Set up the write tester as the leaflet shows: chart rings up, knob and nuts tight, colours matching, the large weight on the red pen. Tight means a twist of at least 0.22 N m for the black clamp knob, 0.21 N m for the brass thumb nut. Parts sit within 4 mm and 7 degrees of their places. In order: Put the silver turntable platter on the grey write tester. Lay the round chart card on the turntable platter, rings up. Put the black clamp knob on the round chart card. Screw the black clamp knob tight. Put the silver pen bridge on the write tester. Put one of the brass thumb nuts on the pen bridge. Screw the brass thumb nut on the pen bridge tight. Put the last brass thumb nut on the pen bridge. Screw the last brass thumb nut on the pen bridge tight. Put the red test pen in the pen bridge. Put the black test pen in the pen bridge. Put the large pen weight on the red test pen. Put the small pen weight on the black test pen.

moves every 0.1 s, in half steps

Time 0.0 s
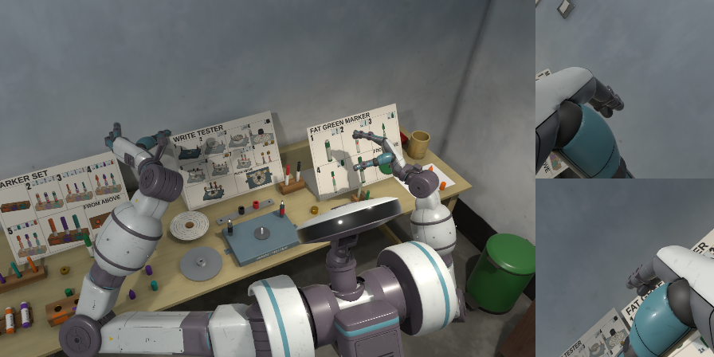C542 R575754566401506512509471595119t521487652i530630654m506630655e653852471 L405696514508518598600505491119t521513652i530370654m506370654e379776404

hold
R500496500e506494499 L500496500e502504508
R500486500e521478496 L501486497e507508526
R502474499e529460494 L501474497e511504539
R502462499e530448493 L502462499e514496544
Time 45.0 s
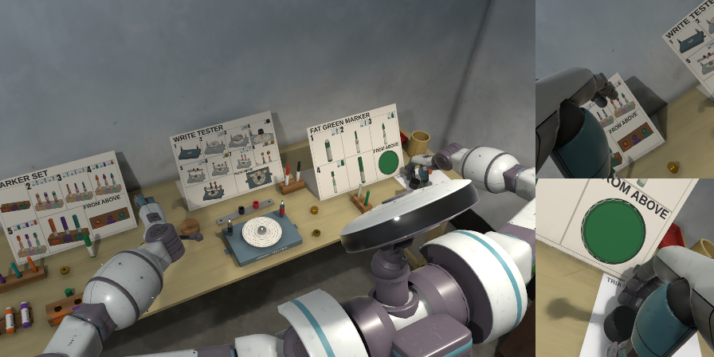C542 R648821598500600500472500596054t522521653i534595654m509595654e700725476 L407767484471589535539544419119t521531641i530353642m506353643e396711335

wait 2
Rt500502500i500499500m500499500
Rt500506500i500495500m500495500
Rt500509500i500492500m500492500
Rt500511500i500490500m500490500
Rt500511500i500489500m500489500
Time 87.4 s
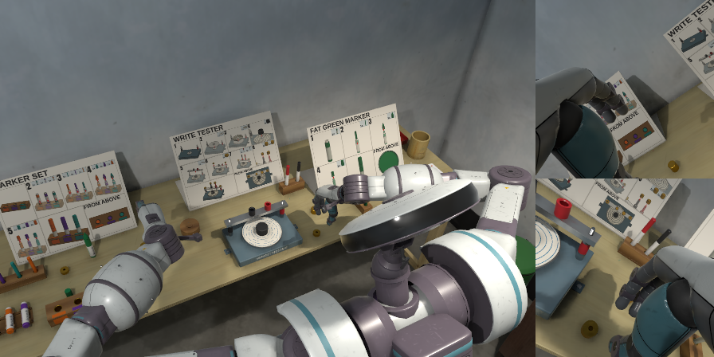C542 R547801530500600500458500591036t522530653i534586654m509586654e674734498 L407767484471589535540544420098t521502653i534382655m509383655e396712334

R488518499
R480536497
R476550497
R476560497
R480560497
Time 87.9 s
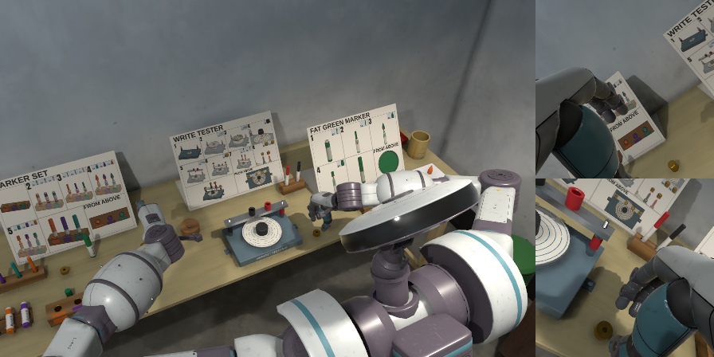C542 R542810530500600500458500591036t522530653i534586654m509586654e669740499 L407767484471589535540544420098t521502653i534382655m509383655e396712335

R487554498e486522503
R495548498e494516501
R500536500
R502528499
R500514500
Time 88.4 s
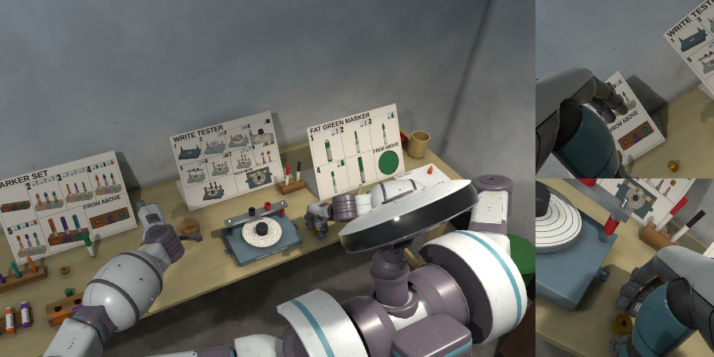C542 R541821530500600500458500591036t522530653i534586654m509586654e666745499 L407767484471589535540544420098t521502653i534382655m509383655e396712334

R500506500
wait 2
Rt500503500i500497500m500497500
Rt500507500i500494500m500493500
Rt500510500i500491500m500490500
Rt500511500i500489500m500489500
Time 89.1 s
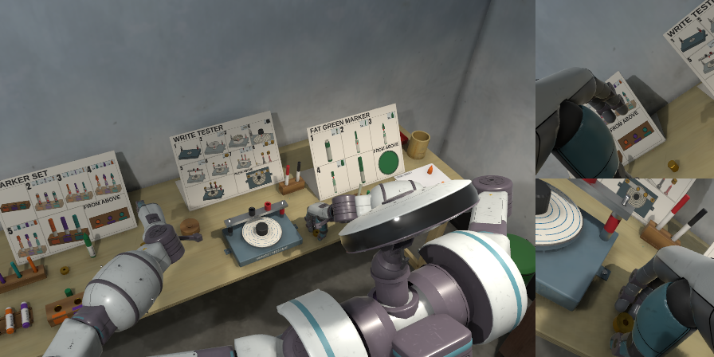C542 R541822530500600500458500591026t522534653i534580655m509580655e666745499 L407767483471589535540544420098t521502653i534382655m509383655e396712334

Rt500511500i500490500m500495500
Rt500500499i500499500m500499500
Rt500505498i499500499m500498498
Rt501508497i499498498m500495497
Rt501511497i499496498
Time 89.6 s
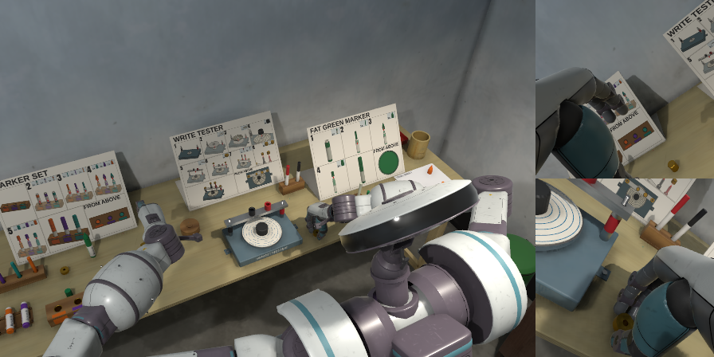C542 R541822530500600500458500591020t522536653i534577655m509577654e666745499 L407767484471589535540544420098t521502653i534382655m509383655e396712334

hold
Rt501511497i499496499m499495498
hold
hold
hold
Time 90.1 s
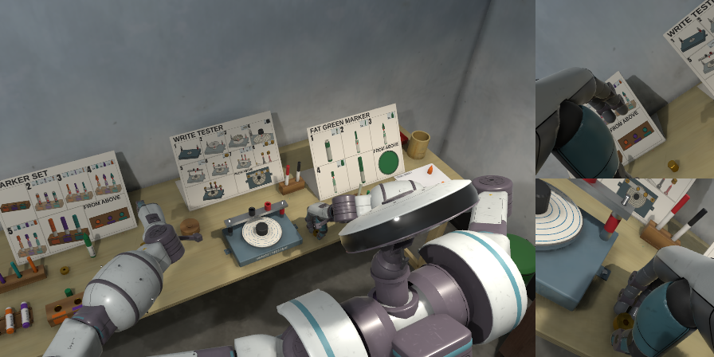C542 R541822530500600500458500591019t522538653i533577654m509577654e666745499 L407767484471589535540544420098t521502653i534382655m509383655e396712334

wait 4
R500496500
R500486500
R498466501
R498444501
R500420500e508464507
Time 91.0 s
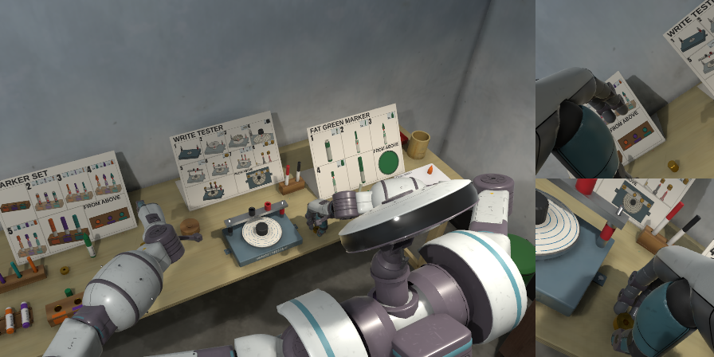C542 R540816530500600500458500591019t522538653i533577654m509577654e667743499 L407767484471589535540544420098t521502653i534382655m509383655e396712334

R500402500e507454510
R500394500e505454509
R497392499e505454509
R488396506500500500500
R467408519503498501500
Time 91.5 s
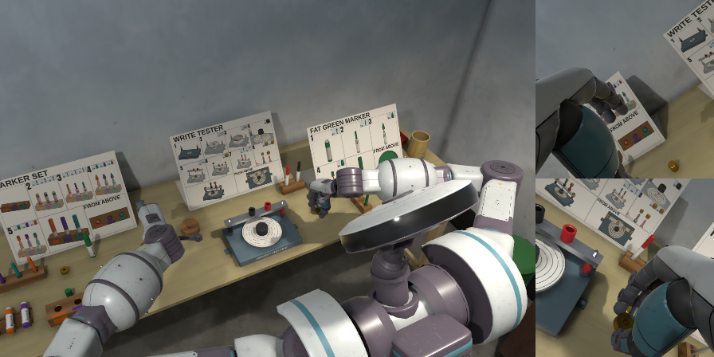C542 R540790530500600501458499591019t522538653i533577654m509577654e668732502 L407767484471589535540544420098t521502653i534382655m509383655e396712335

R442432535504498503500
R420462546505498502500t500509498i499494499e427494538
R411488554e414500538
R407502555500500500500e406504536
R416512551497500499500e414508529
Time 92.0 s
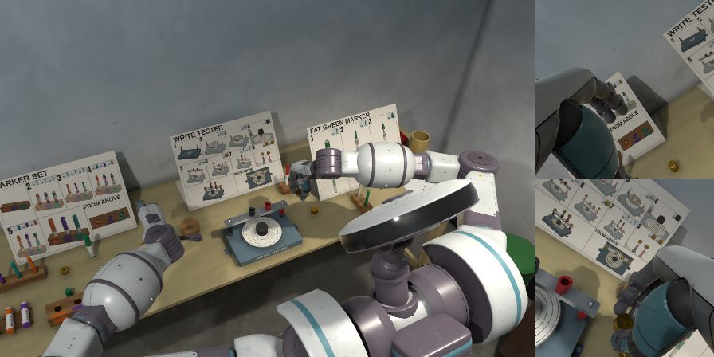C542 R521781541499600503456497590019t521537653i533576655m509577654e650730510 L407767484471589535540544420098t521502653i534382655m509383655e396712335

R433526540496498497500
R456532528
R481530515500500500500
R497524504
hold
